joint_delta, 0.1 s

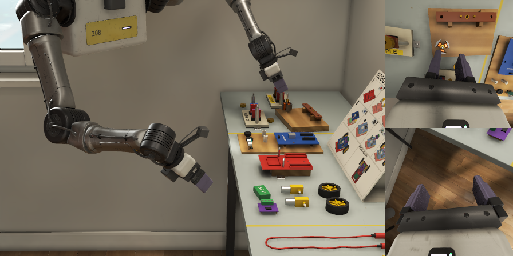R joints 33 13 -15 71 59 -88 112, 596 -153 906, 6 66 -74, 99 -15 -5, 94. L joints 45 96 -86 114 36 -45 -88, 340 597 945, 37 33 -87, 67 -74 0, 32. Torso joints 440. Base. Camera 1554 -1152 1557, -65 68 -35, 72 69 0

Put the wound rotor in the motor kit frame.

L506487514482541448537500 B500500500
